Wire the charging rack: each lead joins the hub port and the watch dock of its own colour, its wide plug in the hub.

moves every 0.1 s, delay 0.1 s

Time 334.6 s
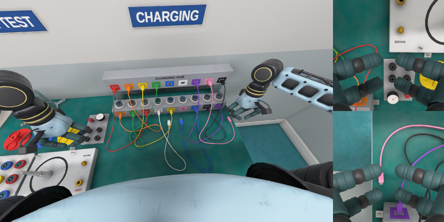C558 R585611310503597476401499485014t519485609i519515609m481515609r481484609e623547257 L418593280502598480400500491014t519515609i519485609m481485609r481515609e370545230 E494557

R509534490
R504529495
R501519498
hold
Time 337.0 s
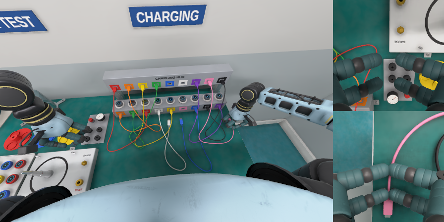C558 R587634313504597476401500484000t519495611i519507611m481508609r481492609e621551265 L418593280502598480400500491014t519515609i519485609m481485609r481515609e370545230 E494557

R500500499t500503497i500496496m500497499r500503499
R500499499t500504495i500493494m500494498r500506498
hold
hold
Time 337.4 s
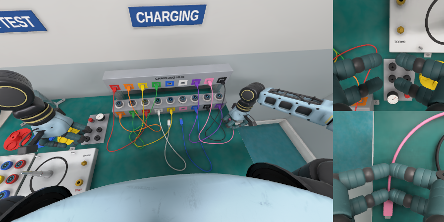C558 R587634313504597476401500484000t519495610i519506611m481506608r481494608e621551265 L418593280502598480400500491014t519515609i519485609m481485609r481515609e370545230 E494557

R500499499
R500498500
R500497499
R500493498i500493495m500495497r500504497
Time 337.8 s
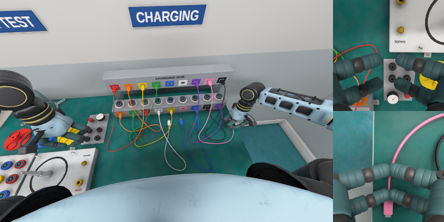C558 R587634313504597476401500484000t519495610i519506611m481506609r481494609e621551265 L418593280502598480400500491014t519515609i519485609m481485609r481515609e370545230 E494557

R500487496t500505496i500492494m500495496r500505496
R501478494t500506496i500491494m500494496r500506496
R502473493i500491493m500494495r500506495
R501473493t500506495i500490493m500493495r500507495
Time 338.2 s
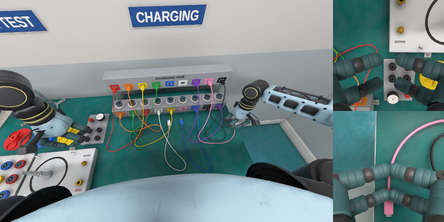C558 R588627312504597476401500484000t519495610i519506610m481506609r481494609e622550262 L418593280502598480400500491014t519515609i519485609m481485609r481515609e370545230 E494557

R501478494t500507495i500490492m500492494r500508494
R501487495i500489492
R500494497t500507494i500489491m500491493r500509493
Ri500488491
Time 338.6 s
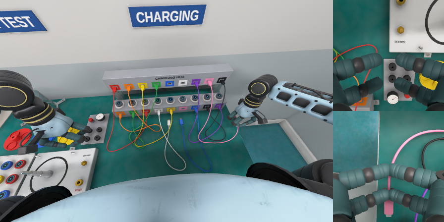C558 R588622310504597476401500484000t519496610i519506610m481506609r481494609e623548259 L418593280502598480400500491014t519515609i519485609m481485609r481515609e370545230 E494557

Rt500508494i500487490m500490492r500510492
Rt500508494
Rt500508493i500487489m500489491r500511491
Rt500509493i500486489
Ri500486488m500488490r500512490
Rt500509492i500485487m500487489r500512489
Rt500510492r500513489
R500495499i500484486m500487488r500513488
R500484499t500510491m500486487r500514487
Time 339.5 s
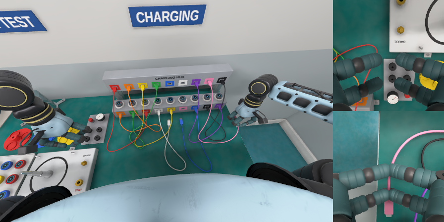C558 R588622310504597476401500484000t519496609i519506610m481506609r481494609e623548259 L418593280502598480400500491014t519515609i519485609m481485609r481515609e370545230 E494557

R498472499t500511491i500483485
R495461499i500483484m500485486r500515486
R485460499t500511490
R469468500499501499500i500482483m500484485r500516485
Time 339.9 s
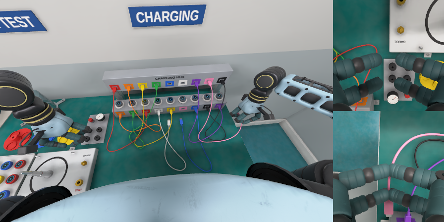C558 R586610310504597476401500484000t519496609i519506610m481506609r481494609e623547258 L418593280502598480400500491014t519515609i519485609m481485609r481515609e370545230 E494557

R453479500t500512490e491498529 Le500501500
R444487501499502499500t500512489i500481482m500483484r500517484
R440492501i500481481m500483483r500517483
R439494500499502500500t500513489
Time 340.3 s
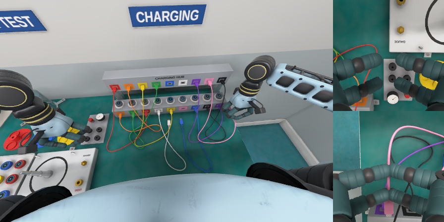C558 R568604311505597475401501486000t519496609i519505610m481506609r481494609e619546270 L418592280502598480400500491014t519515609i519485609m481485609r481515609e370545230 E494557

R438495499500502501500t500513488i500480480m500482482r500518482
R438495499500502501500
R437495499500502501500i500479479m500481481r500519481e466499545
R437495500499502501500t500514487i500479478m500481480r500519480e463496544
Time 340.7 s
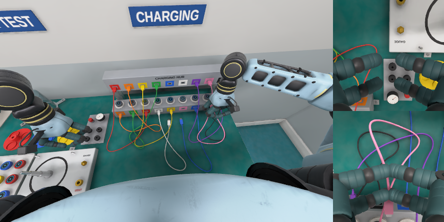C558 R547602311505597475401502488000t519496609i519505610m481506609r481494609e610547286 L418593279502598480400500491014t519515609i519485609m481485609r481515609e370545230 E494557

R440498500
R444506501500502500500
R454516502
R470528504
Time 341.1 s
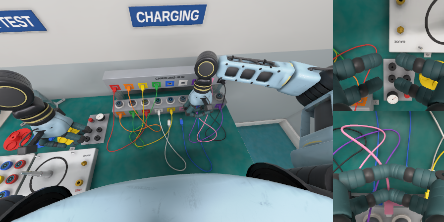C558 R528604312505596474401503490000t519496609i519505610m481506609r481494609e596547299 L418593279502598480400500491014t519515609i519485609m481485609r481515609e370545230 E494557

R486537505
R495542505
R499542505
R500537504
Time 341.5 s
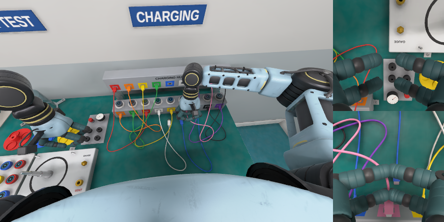C558 R523617314505596474401502490000t519496609i519505610m481506609r481494609e592553301 L418593279502598480400500491014t519515609i519485609m481485609r481515609e370545230 E494557

R501529503
R501517502
hold
hold
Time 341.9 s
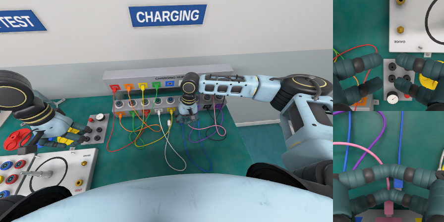C558 R524625315504597474401502490000t519496609i519505610m481506609r481494609e591556301 L418593279502598480400500491014t519515609i519485609m481485609r481515609e370545230 E494557

hold
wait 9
R500500505500501501500
R499500510
R499500512501501501500e496496503
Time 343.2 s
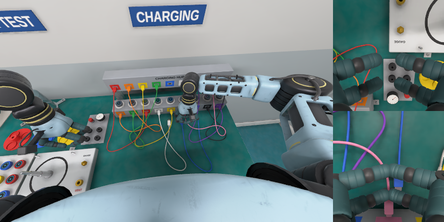C558 R523625317503597474400501491000t519496609i519505610m481506609r481494609e591556301 L418593279502598480400500491014t519515609i519485609m481485609r481515609e370545230 E494557

R499499510
R500499508
R500499506
R500500507
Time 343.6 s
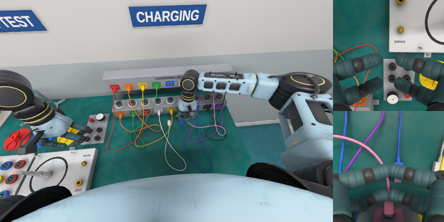C558 R523625320503597475400501491000t519496609i519505610m481506609r481494609e589555302 L418593279502598480400500491014t519515609i519485609m481485609r481515609e370545230 E494557

R500500510
R499500513
R499499515
R500499513
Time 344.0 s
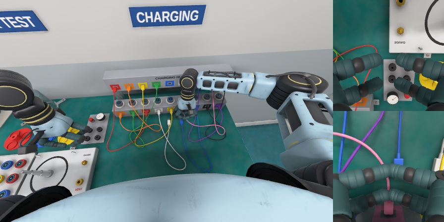C557 R523625323503597475400501491000t519496609i519505610m481505609r481494609e588556304 L418593280502598480400500491014t519515609i519485609m481485609r481515609e370545232 E494557

hold
R500500506m500481479r500519479
R501500502
R501500499
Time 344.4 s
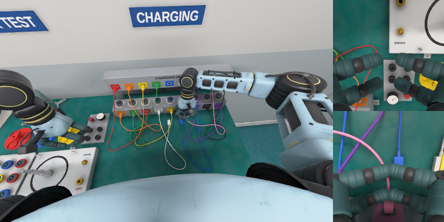C557 R523625323503597475400501491000t519496609i519505610m481506609r481494609e588555304 L418593280502598480400500491014t519515609i519485609m481485609r481515609e370545231 E494557

R501500498
hold
hold
R500500500
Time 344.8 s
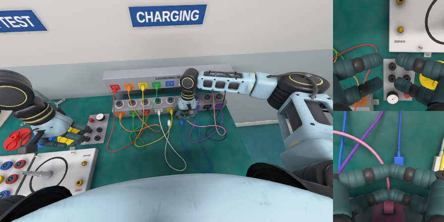C558 R523625322503597476400501491000t519496609i519505610m481506609r481494609e589555302 L418593280502598480400500491014t519515609i519485609m481485609r481515609e370545230 E494557

R500500502
hold
hold
hold
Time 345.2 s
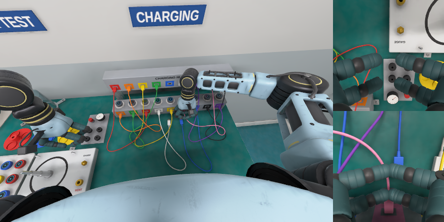C558 R523625322503597475400501491000t519496609i519505610m481506609r481494609e588555303 L418593280502598480400500491014t519515609i519485609m481485609r481515609e370545231 E494557

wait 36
Rt500512488i500480480m500482481r500518481
Rt500504494i500490489m500491490r500509490
Rt500494499i500503497m500503497r500497497
Rt500489501i500510500m500509500r500491500
Rm500511501r500490501
Rt500494501i500507501m500511502r500490502
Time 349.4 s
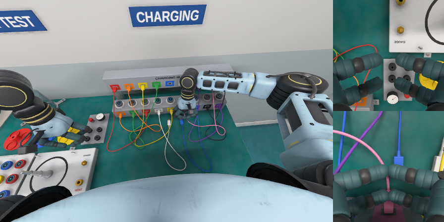C558 R523625322503597475400501491005t519489609i519510608m481510608r481490607e588555303 L418593280502598480400500491014t519515609i519485609m481485609r481515609e370545230 E494557

Rm500506501r500492501
Rm500501500r500498500
Rm500498500r500501500
R501499498
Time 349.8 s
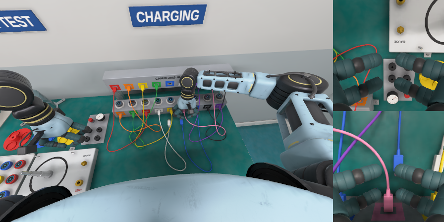C558 R523625322503597475400501491014t519485609i519515609m481516609r481483609e588555303 L418593279502598480400500491014t519515609i519485609m481485609r481515609e370545230 E494557

Rr500502500
R501498498
R501494497
R501485494
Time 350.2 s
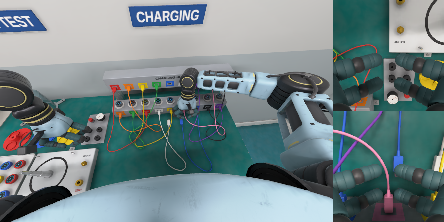C558 R523624322503597475400501491014t519485609i519515609m481515609r481485609e589555302 L418593279502598480400500491014t519515609i519485609m481485609r481515609e370545230 E494557

R501474491
R500465487
R494466482500501500500
R483477475499502501500
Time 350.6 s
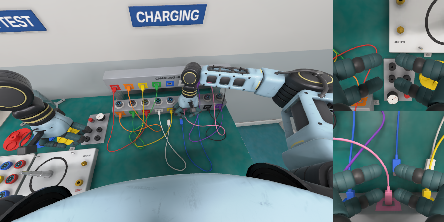C558 R522614318503597476400501491014t519485609i519515609m481515609r481485609e591552302 L418593279502598480400500491014t519515609i519485609m481485609r481515609e370545230 E494557

R472492469499503500500e486497508
R464507466499504500500
R461516467500505500500
R462522468500505501500
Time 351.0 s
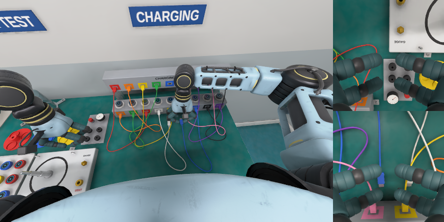C558 R511614307502597475400501496014t519485609i519515609m481515609r481485609e584552305 L418593279502598480400500491014t519515609i519485609m481485609r481515609e370545230 E494557

R468524474500504501500
R479524481
R489520490
R496512495500501501500
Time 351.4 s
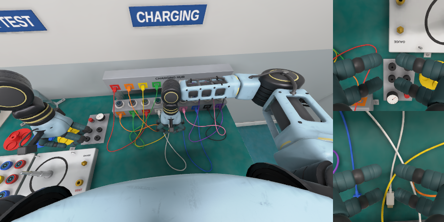C558 R502622300501597475400501499014t519485609i519515609m481515609r481485609e577557307 L418593279502598480400500491014t519515609i519485609m481485609r481515609e370545230 E494557

hold
R501501499
hold
hold
hold
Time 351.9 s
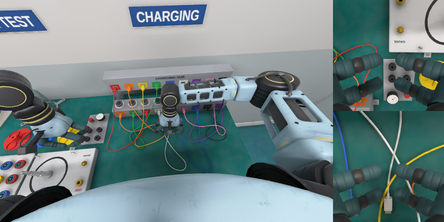C558 R502623300500597475400500500014t519485609i519515609m481515609r481485609e577558307 L418593279502598480400500491014t519515609i519485609m481485609r481515609e370545230 E494557

hold
R502500499
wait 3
R497502508t500505500i500496500m500495500r500505500
R493505517t500502499i500497498m500497498r500503498
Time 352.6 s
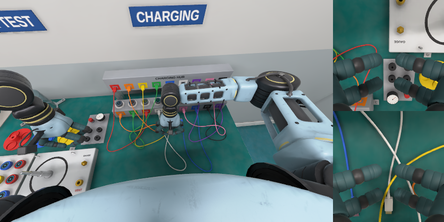C558 R502624301500597475400500500012t519486609i519514609m481514609r481486609e577558307 L418593279502598480400500491014t519515609i519485609m481485609r481515609e370545230 E494557

R491509522t500506495i500490493m500490493r500510493
R494511520t500502499i500497498m500497498r500503498
R500514512t500507496i500491494m500490494r500510494
R507515503t500500502i500500502m500500502r500500502e502502499
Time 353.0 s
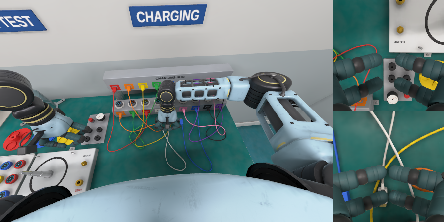C558 R499628308500597474400500500000t519491606i519508605m481507605r481493605e573560308 L418593279502598480400500491014t519515609i519485609m481485609r481515609e370545230 E494557

R509516498t500505497i500492496m500492496r500508496
R509516497t500497503i500504505m500504504r500496504
R506512498
R503508499i500505504
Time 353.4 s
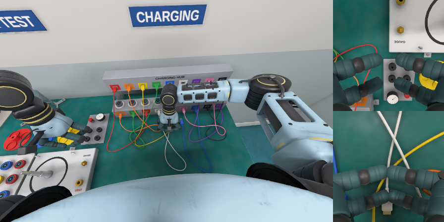C558 R502633307500597475400500500001t519491608i519507607m481508608r481492607e575561307 L418593279502598480400500491014t519515609i519485609m481485609r481515609e370545230 E494557

R502504500m500503502r500497502
Rr500497502
hold
Rr500498502
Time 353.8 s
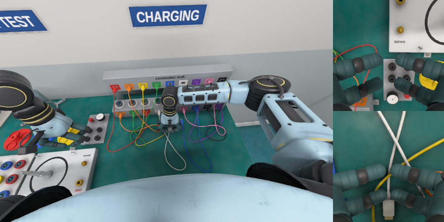C558 R502634307500597475400500500004t519490609i519510609m481511609r481489609e575561307 L418593279502598480400500491014t519515609i519485609m481485609r481515609e370545230 E494557

hold
hold
hold
hold
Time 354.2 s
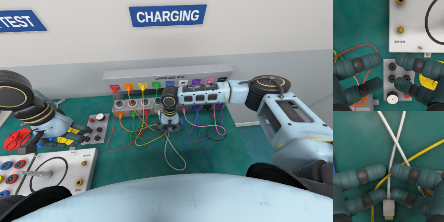C558 R502634307500597475400500500004t519490609i519510609m481511609r481489609e575561307 L418593279502598480400500491014t519515609i519485609m481485609r481515609e370545230 E494557

hold
Rr500500501
hold
hold
hold
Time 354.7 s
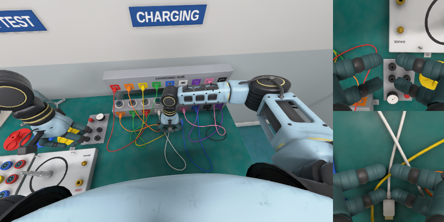C558 R502634307500597475400500500004t519490609i519510609m481511609r481489609e575561307 L418593279502598480400500491014t519515609i519485609m481485609r481515609e370545230 E494557

Rt500505500i500495500m500495500r500505500
hold
Ri500495500m500495500r500505500
Rt500505500i500495500m500500499r500500499
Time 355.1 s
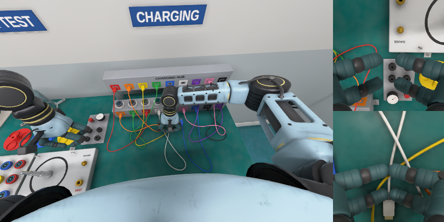C558 R502634308500597475400500500000t519493609i519507610m481508610r481493610e575561307 L418593279502598480400500491014t519515609i519485609m481485609r481515609e370545230 E494557

R501500499500501500500t500505500i500495499m500501499r500500499
Rt500505499i500494499
Rt500502497i500496496m500497498r500503498
R500499499t500503496i500493494m500494497r500506497
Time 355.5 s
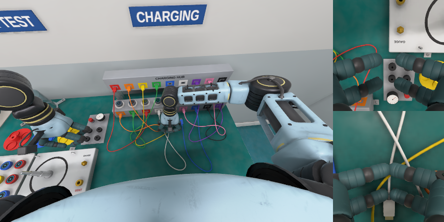C558 R502634307500597475400500501000t519495611i519506612m481509609r481492609e575561307 L418593279502598480400500491014t519515609i519485609m481485609r481515609e370545230 E494557

hold
R501498500t500504497r500504498
R501498500m500496498r500504498
Ri500493495m500495497r500504497
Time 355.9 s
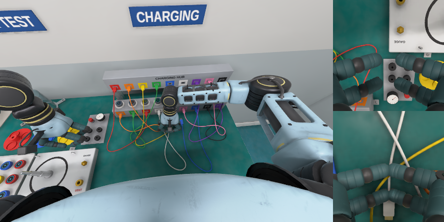C558 R502634307500597475400500501000t519495609i519506610m481506608r481494608e575561307 L418593279502598480400500491014t519515609i519485609m481485609r481515609e370545230 E494557

R500494499t500505497r500505497
R500485499t500505496i500492494m500494496r500506496
R499476499t500506496
R498471499i500491493m500493495r500507495
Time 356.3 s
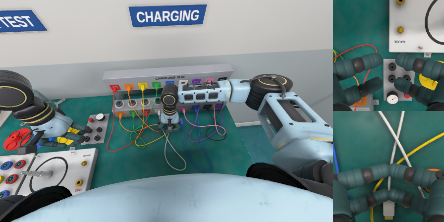C558 R502629307500597475400500501000t519495609i519506610m481506609r481494609e575560307 L418593279502598480400500491014t519515609i519485609m481485609r481515609e370545230 E494557

R498475499i500490492m500492494r500507494
R499484499t500506495r500508494
Rt500507495i500489491m500491493r500509493
hold
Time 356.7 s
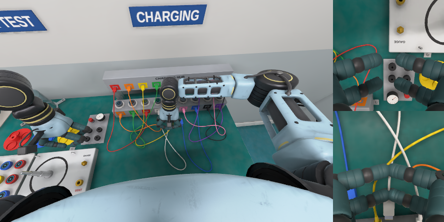C558 R501623307500597475400500501000t519495609i519506610m481506609r481494609e576557308 L418593279502598480400500491014t519515609i519485609m481485609r481515609e370545230 E494557

Rt500507494i500488490m500490492r500510492
Rt500508494
R501495500i500487489m500489491r500511491
R502486501t500508494
R506475505500499500500t500509493i500486488m500488490r500512490
R513468512500498500500
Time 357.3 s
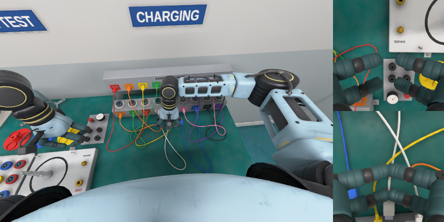C558 R501620308500597475400500501000t519495609i519505610m481506609r481495609e576555308 L418593279502598480400500491014t519515609i519485609m481485609r481515609e370545230 E494557

R520465521500497500500i500485487m500487489r500513489
R526467528499496500500t500509492i500485486m500486488r500513488e514481497
R530469533499496500500t500510492i500484486r500514488
R531471535499496499500i500484485m500486487r500514487
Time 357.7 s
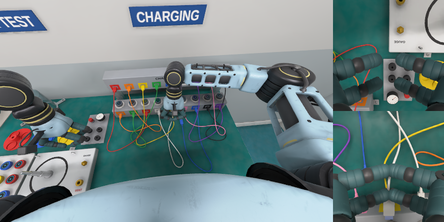C558 R508609315501597475400500497000t519496609i519505610m481506609r481495609e582549306 L418593279502598480400500491014t519515609i519485609m481485609r481515609e370545230 E494557

R531472536499496499500t500510492i500483485m500485487
R530474535500496499500t500511491i500483484m500485486r500515486
R525479533500496500500m500484485r500515485
R518488529t500511490i500482483r500516485
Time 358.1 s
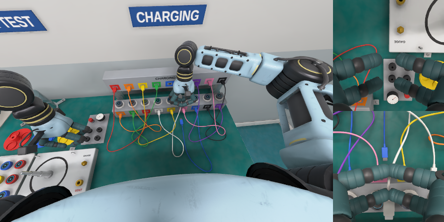C558 R519599328502596474400500492000t519496609i519505610m481506609r481495609e585546305 L418593279502598480400500491014t519515609i519485609m481485609r481515609e370545230 E494557

R510495522i500482482m500483484r500516484
R504499512500499499500t500512490i500481482r500517484
Rt500512490i500481481m500483483r500517483
Rt500512489i500481480m500482482r500518482
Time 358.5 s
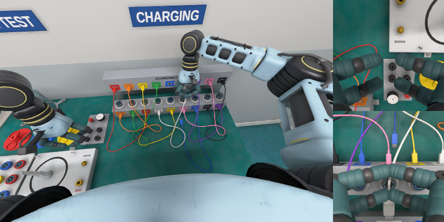C558 R522597335503596473400500490000t519496608i519505610m481506609r481495609e583545306 L418593279502598480400500491014t519515609i519485609m481485609r481515609e370545230 E494557

Ri500480480
Rt500513488i500480479m500481481r500518481
R501500502501500500500m500481480r500519480
R500500507502500500500i500479478
R500500511
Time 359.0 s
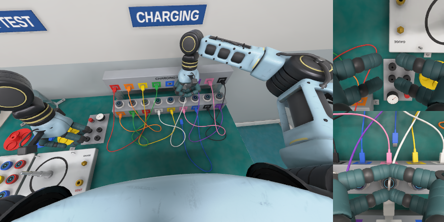C558 R522597336503596474400501490000t519496608i519505609m481506609r481495609e583545306 L418593279502598480400500491014t519515609i519485609m481485609r481515609e370545230 E494557

R499500510
R500500508
R500500506501500500500
R500499507
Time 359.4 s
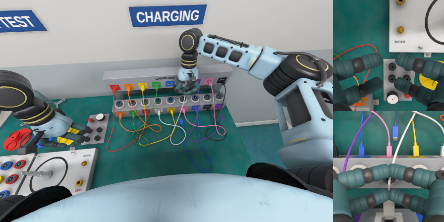C558 R522597339503597475400501490000t519496608i519505609m481506609r481495609e581545307 L418593279502598480400500491014t519515609i519485609m481485609r481515609e370545230 E494557

R500499509
R500499511
R500500514
R499500514
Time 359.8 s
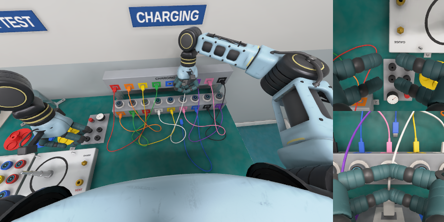C558 R521597343503597475401501490000t519496608i519505609m481506609r481495609e578545308 L418593280502598480400500491014t519515609i519485609m481485609r481515609e370545231 E494557

hold
R500500509
R501500504r500519479
R501500501
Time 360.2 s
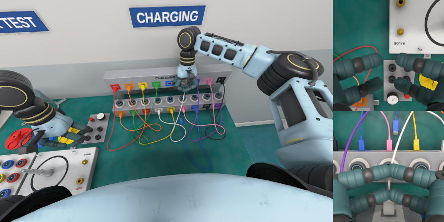C557 R521597344504597476401501490000t519496608i519505609m481506609r481495609e578546310 L418593280502598480400500491014t519515609i519485609m481485609r481515609e370545232 E494557

R501500499e504497498
R501500498e502495499
Re502497499
R501500499
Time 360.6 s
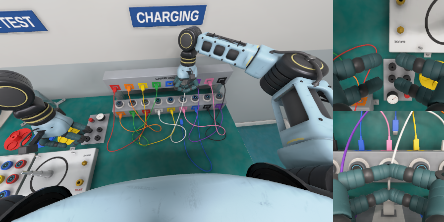C558 R521597342503597476400501490000t519496608i519505609m481506609r481495609e579544308 L418593280502598480400500491014t519515609i519485609m481485609r481515609e370545231 E494557

R501499501
R500500502
hold
hold
